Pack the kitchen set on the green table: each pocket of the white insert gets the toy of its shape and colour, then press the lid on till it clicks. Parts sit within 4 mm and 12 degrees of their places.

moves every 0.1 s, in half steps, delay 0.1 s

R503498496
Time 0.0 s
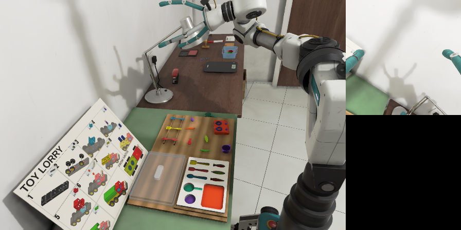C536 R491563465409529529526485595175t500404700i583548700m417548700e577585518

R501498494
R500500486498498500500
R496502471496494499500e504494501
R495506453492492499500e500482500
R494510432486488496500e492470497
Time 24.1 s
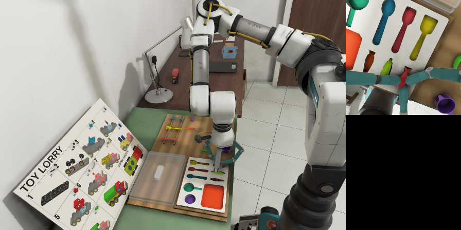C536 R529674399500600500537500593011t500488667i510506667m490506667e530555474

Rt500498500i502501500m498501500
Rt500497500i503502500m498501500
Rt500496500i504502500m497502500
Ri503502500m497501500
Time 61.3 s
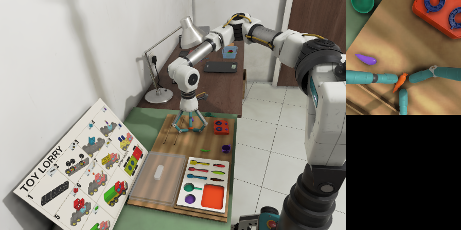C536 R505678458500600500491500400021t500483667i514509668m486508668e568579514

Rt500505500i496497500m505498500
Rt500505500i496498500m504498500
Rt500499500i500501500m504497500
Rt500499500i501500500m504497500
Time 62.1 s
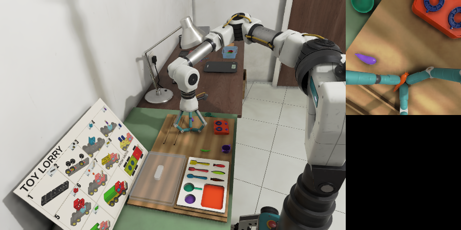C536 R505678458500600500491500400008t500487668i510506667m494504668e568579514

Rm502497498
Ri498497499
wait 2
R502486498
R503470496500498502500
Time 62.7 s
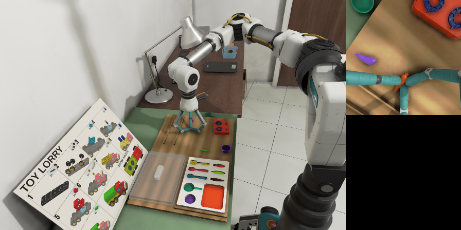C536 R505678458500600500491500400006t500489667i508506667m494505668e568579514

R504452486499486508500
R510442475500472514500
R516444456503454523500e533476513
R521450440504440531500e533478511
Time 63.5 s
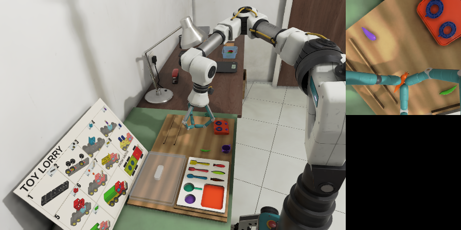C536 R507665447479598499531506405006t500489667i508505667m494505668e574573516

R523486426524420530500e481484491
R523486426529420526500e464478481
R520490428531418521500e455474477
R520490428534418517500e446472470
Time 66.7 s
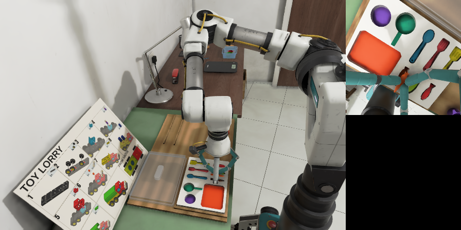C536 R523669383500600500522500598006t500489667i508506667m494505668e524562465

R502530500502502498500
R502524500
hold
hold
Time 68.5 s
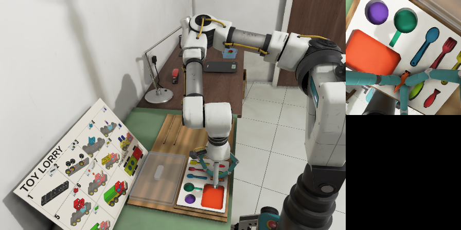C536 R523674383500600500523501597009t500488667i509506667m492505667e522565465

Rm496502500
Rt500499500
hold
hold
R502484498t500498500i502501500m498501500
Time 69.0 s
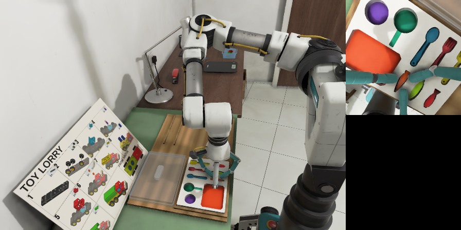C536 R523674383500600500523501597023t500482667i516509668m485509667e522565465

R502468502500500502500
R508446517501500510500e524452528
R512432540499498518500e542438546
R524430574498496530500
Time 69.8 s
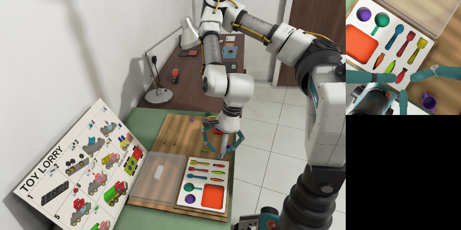C536 R526659402478597497520508598027t500480668i518510668m483510668e537551481

R535482649503492507500e686514654
R531490648506492489500e692530637
R528496645506494475500
R523504633507494467500
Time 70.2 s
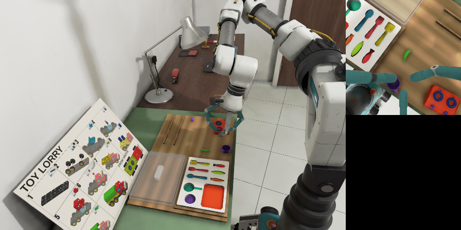C536 R531657426475597497515507599027t500480668i518510668m483510668e564551505

R519510618505494462500e618572566
R516516597505496466500e579564542
R513522577504496472500
R509524550503498480500
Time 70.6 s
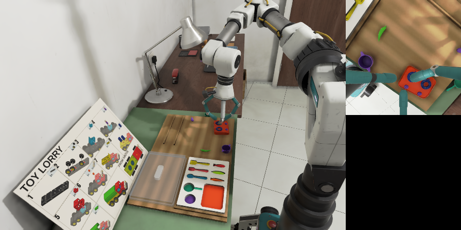C536 R535659446493600499513502599027t500480668i518510668m483510668e585561517

R506524527
hold
R502508502502500498500
hold
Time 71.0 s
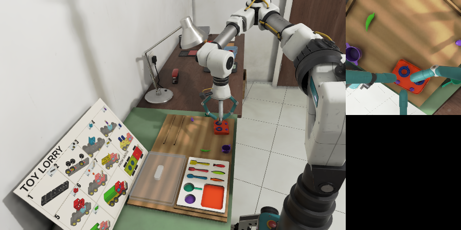C536 R537662451500600499513501599027t500480668i518510668m483510668e588565519

hold
hold
hold
R500510498
R500522498
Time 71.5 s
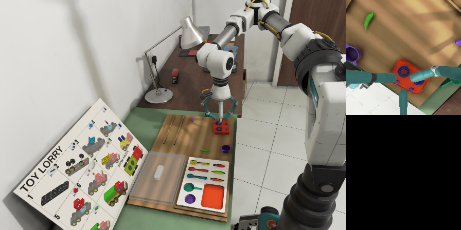C536 R536663451500600500513500599027t500480668i518510668m483510668e587565519

R500536500500498500500
R500542500e501540506
R500544500e501540508
R500540498e499538506
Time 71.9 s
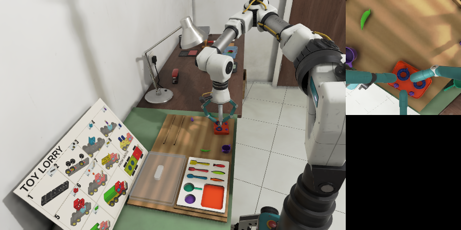C536 R536668451500600500512500599027t500480668i518510668m483510668e586567519

R500532498e499522504
R501522496
hold
R500504498
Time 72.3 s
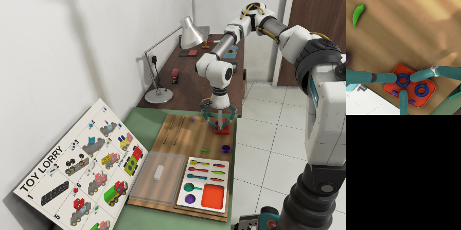C536 R536674451500600500512500599027t500480668i518510668m483510668e585571519

R500500498
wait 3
Rt500502500i497498500m502499500
Rt500505500i495497500m504497500
Rm504497500
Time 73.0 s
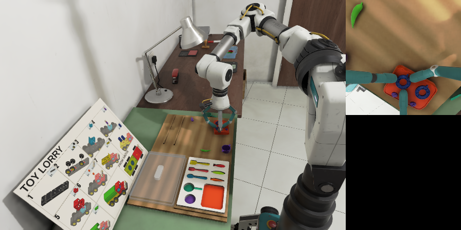C536 R536674451500600500512500599024t500482667i516509668m484509667e584572519

Rt500504501i499500500m501500500
Rt500501499i497499498m503499498
Rt500502498i494497497m506497497
Rt500502497i494496496m506496496
Rt500502499i495498498m505498498
hold
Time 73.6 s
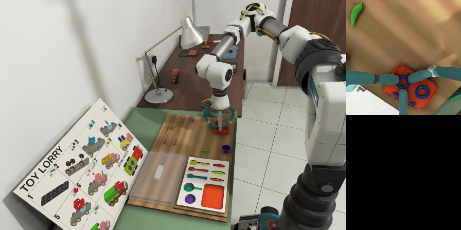C536 R536674452500600500512500599020t500485666i515507667m485508667e584572519

hold
R500486498
R501474494
R497458479
R492452458
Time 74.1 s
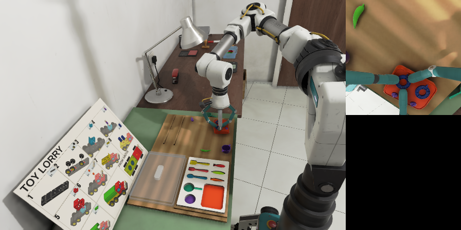C536 R536672451500600500512500599020t500485666i515508668m485508668e585571519

R483454425502502500500
R473462393502504500500e386460451
R468470370500506500500e361462429
R464478355500508500500e352464416
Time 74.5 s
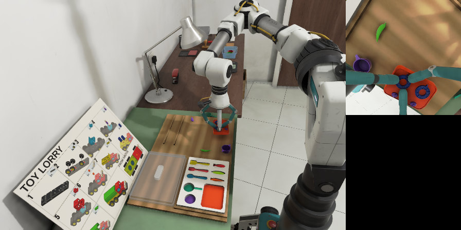C536 R533665440500600501513499599020t500485666i515508668m485508668e574567515

R463482349498508500500e355474400
R463486347500508502500e360480389
R465490347498508502500e373490383
R465494347498508502500e384494376
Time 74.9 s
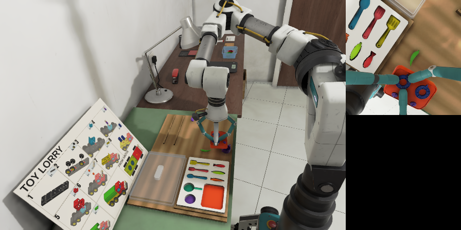C536 R527663416500600501517499598020t500485666i515508668m485508668e549561499

R465496349498508500500e397498374
R463498349498508500500
R465500349500508500500
R464504355500508502500
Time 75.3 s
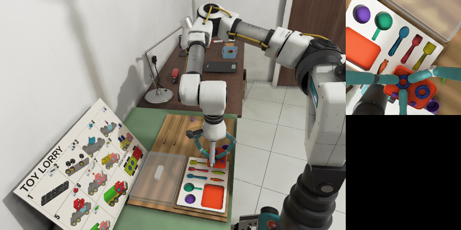C536 R521662392500600501522499598020t500485666i515508668m485508668e531560477

R469506366
R473508381498504502500
R478508402498504502500e470512417
R483510423
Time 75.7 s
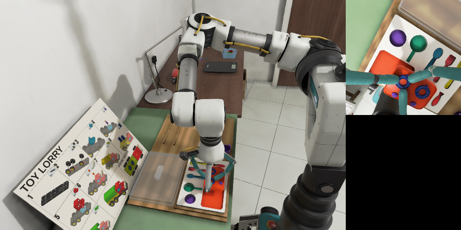C536 R515664371500600501525499597020t500485666i515508668m485508668e520562456

R489514448
R494516469
R496512483
hold
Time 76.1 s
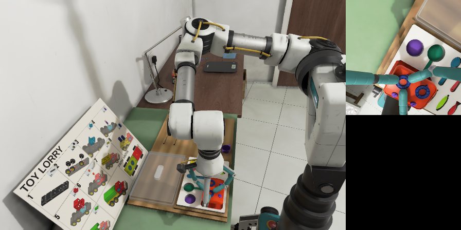C536 R513666363500600500526500597020t500485666i515508668m485508668e517564447

hold
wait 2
R502506500
R502512500500502500500
R500520500
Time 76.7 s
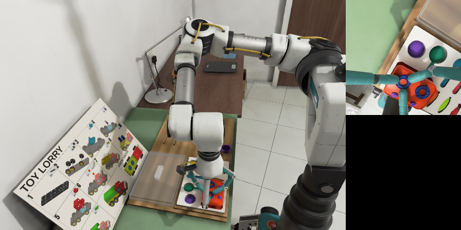C536 R513667362499600500526500597020t500485666i515508668m485508668e517564446

R500524500500504498500
R500524498
R502520498
R500514498500500500500
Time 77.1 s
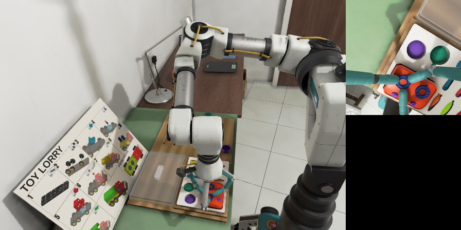C536 R513670363500600500527500596020t500485666i515508668m485508668e516567446

R500506498
hold
hold
Rt500501500i496499498m503498498
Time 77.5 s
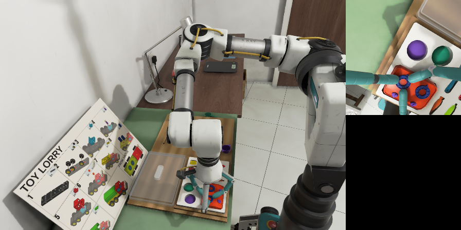C536 R513672363500600500527500596020t500485666i515508668m485508668e516568446

Ri499500499m501499499
Rt500499500i501500500m500501500
Ri502501500m499501500
Rt500497500i502501500m498501500
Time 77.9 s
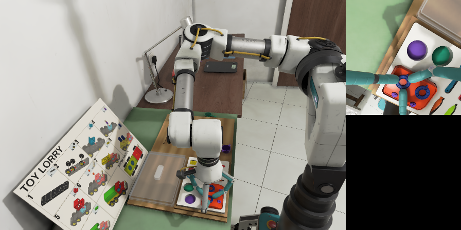C536 R513672363500600500527500596020t500485667i515508668m485508668e516568446

Rt500497500i502502500m498501500
hold
Rt500498501
hold
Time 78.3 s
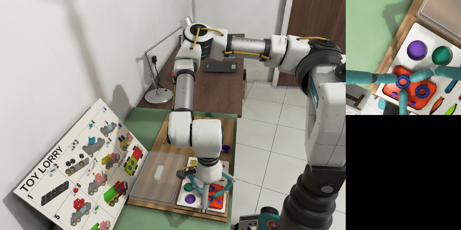C536 R513672363500600500527500596027t500480667i517510668m482510668e516568446

hold
R502484498
R502466498500500502500
R503440505497500508500
R505420511491500517500
R508408527486500526500
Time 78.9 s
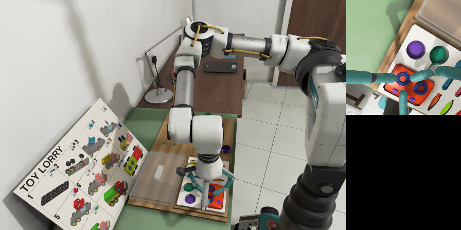C536 R513668363499600499527501596027t500480668i517510668m482510668e517565447

R508406542483500532500
R507418550486500530500e552434586
R505434549488500525500e551444578
R504452539491500517500e541464563
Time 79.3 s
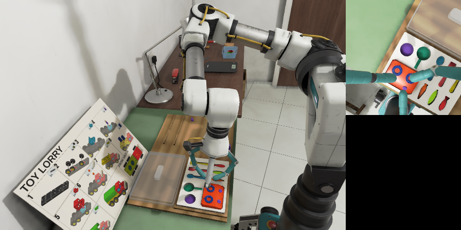C536 R513654368484598491527513596027t500480668i517510668m482510668e523554459

R502468529494500511500
hold
R501490506
hold
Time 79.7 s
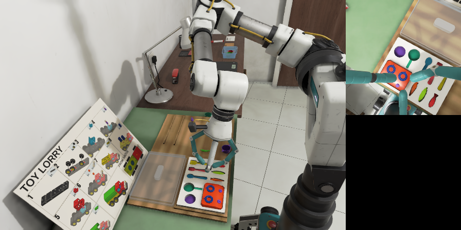C536 R512647374476596487525519595027t500480668i517510668m482510668e529549467

hold
hold
Rt500497504i502502504m498502504
Rt500481518i515509518m485509518
Rt500454530i539523530m461523530
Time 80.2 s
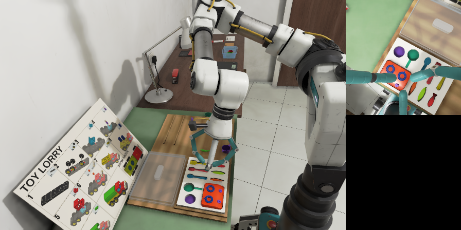C536 R512647374475596487525519595029t500479669i518510669m482510669e529549467

Rt500439524i548528525m452528525
Rt500452510i539522511m461522511
Ri524513501m476513501
Rt500492499i512507499m488507499
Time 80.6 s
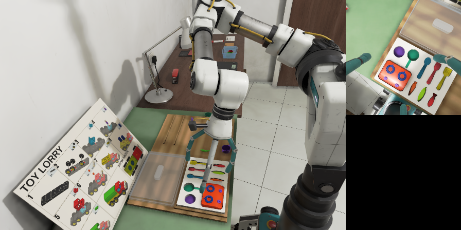C536 R512647374475596487525519595156t500412701i571541701m429541701e529549467

hold
hold
R503486507500502502500t500505500i495497500m505497500
R505472519502506502500t500511500i490494500m510494500
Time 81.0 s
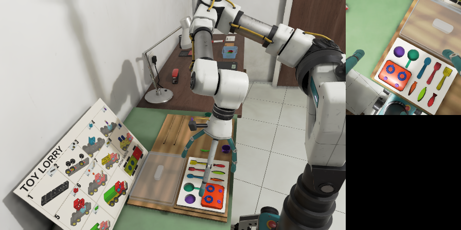C536 R512647374475596487525519595175t500404700i583548700m417548700e529549467

R510456544503512505500t500511499i491495499m509495499
R514450571505520507500t500511499i492495499m509495499
R520450602505528511500t500512500i491495500m509495500e575460580
R524456629504536515500t500513500i490494500m510494500e595464597
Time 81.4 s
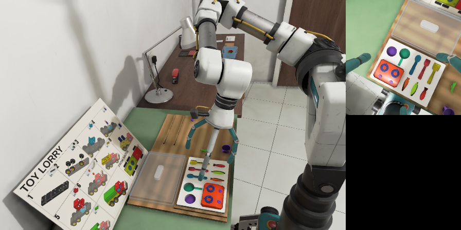C536 R513641382472595490531519593147t500421699i570540700m431540699e534545472

R526464645502542516500t500513500i490494500m510494500e613474613
R528474654499544518500t500512500i490494500m510494500e626494623
R528482656493546517500t500513500i490494500m510494500e643520632
R528490658490548515500t500513500i490494500m510494500e660544636
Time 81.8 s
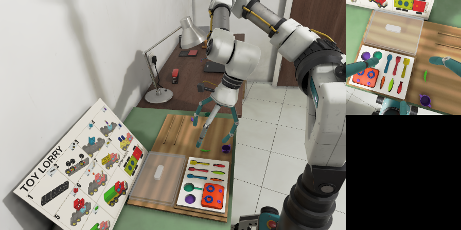C536 R516635406462592498549523584115t500438699i556532700m444532700e550540489

R528498658486548510500t500512500i490494500m510494500e680570637
R528504658483548506500t500512500i490494500m511494500e698596626
R526510657480548499500t500512500i490494500m511494500e709612605
R524516657479548491500t500512500i490494500m510494500
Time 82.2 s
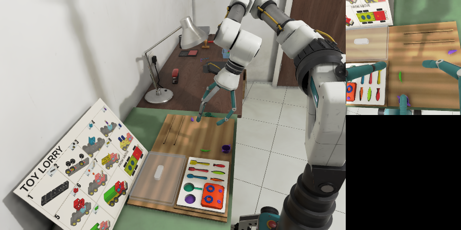C536 R520635433456590500568533566082t500456699i543525700m458524699e578549511

R522522657481548481500t500512500i490494500m510494500
R518530654482546473500t500512500i489494500m510494500
R517540650485544465500t500510500i489494500m511494500
R514550643488542460500t500505500i490494500m510495500
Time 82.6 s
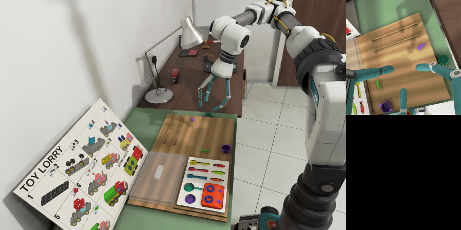C536 R524639458466594500585531542050t500472699i529517700m471517700e607567522

R512560629492538456500t500503499i496498499m504498499e522530503
R508568612494532457500t500506499i494496498m506496498e492512501
R506572584497526463500t500501500i498499500m502499500
R504568559500520472500t500503499i494496499m506496499
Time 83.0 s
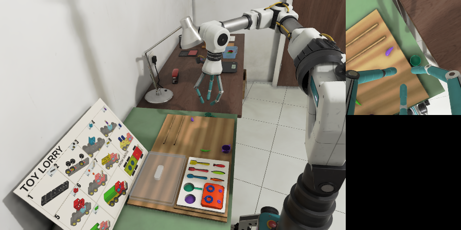C536 R527649479489599499597511522032t500479698i520512698m480512698e613574523

R503556535503514482500t500497501i501501501m498501501
R504542517t500497501
R501524504503504496500
hold
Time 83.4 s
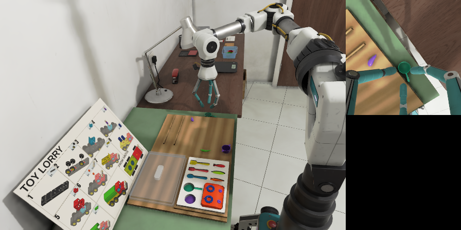C536 R528659485499600500599501514035t500476699i520512699m479512699e609574523

hold
hold
hold
R502508498
R502520498
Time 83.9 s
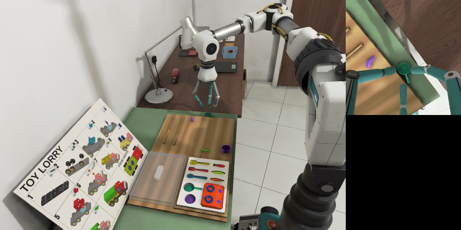C536 R528660485500600500599500514035t500476699i521512699m479512699e608574523

R504534499
R504542499500500498500
R502544498
R502540498
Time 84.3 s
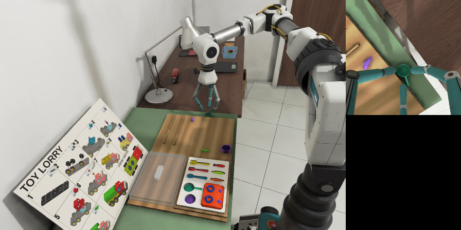C536 R528664486500600500599500514035t500476699i521512699m479512699e607576523

R500530498
R502522498
hold
hold
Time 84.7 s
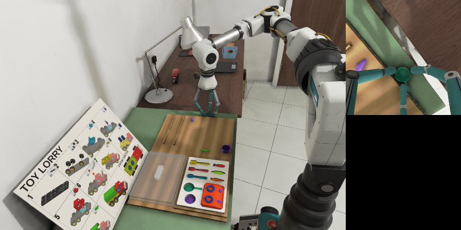C536 R529670486501600500599499514035t500476699i521512699m479512699e606577523

hold
hold
hold
Rt500503500i498499500m502499500
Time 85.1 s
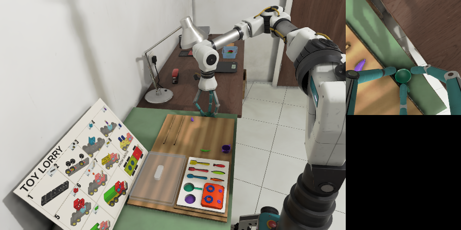C536 R529671486501600500599499514035t500476699i521512699m479512699e606577523

Rt500505500i496498500m504498500
Rt500505500i496498500
Rt500500501i501500500m500500501
Rt500503498i495496498m505497498
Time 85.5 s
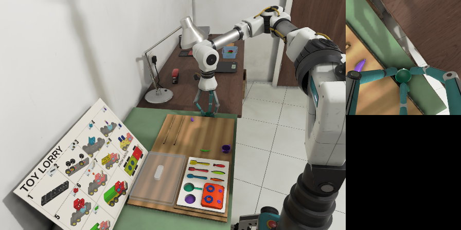C536 R529671486501600500599499514030t500480700i519511700m481511699e606577523

Rt500505498i493495498m507495498
Rt500506498i492496498m507496498
Rt500504499i495497499m504498499
R500500498t500505499i497497499m504497499
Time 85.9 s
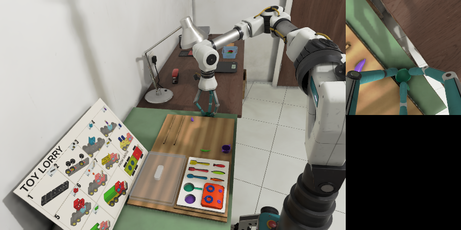C536 R529671486501600500599499514023t500481699i514509698m484510698e606577523

Ri496497499m504497499
hold
hold
R502500500500492502500
R502500502500484502500e514498502
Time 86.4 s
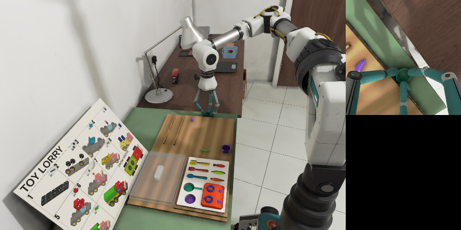C536 R529671486501600500599499514023t500482699i514509698m485509698e606577523

R503500505500476502500
R503500507500472502500
R503500507500472502500i498496499m506500499
R503500507500476500500
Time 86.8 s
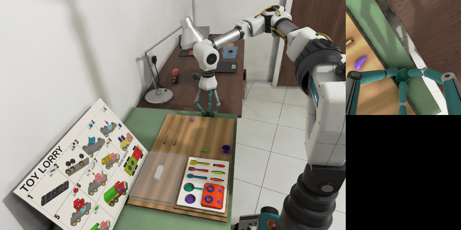C536 R529671486500600499597500526023t500481699i513510698m484508698e607577523

hold
R502500502502492500500
hold
hold
